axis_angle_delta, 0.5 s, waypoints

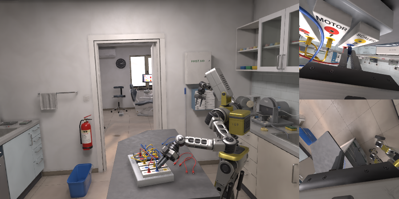R 418 -222 289, 24 0 -97, -88 -42 -22, 32. L 141 737 95, 25 77 -58, -95 30 0, 11. Base. Camera -643 1641 679, 67 -73 -15, -74 -67 -4

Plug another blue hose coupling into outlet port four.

right position: 0.1 0.1 0.0
left position: 0.0 -0.1 -1.1; rotation: -0.95 0.31 0.04 1.1; gripper: 0.0
base: 0.0 0.0 0.0
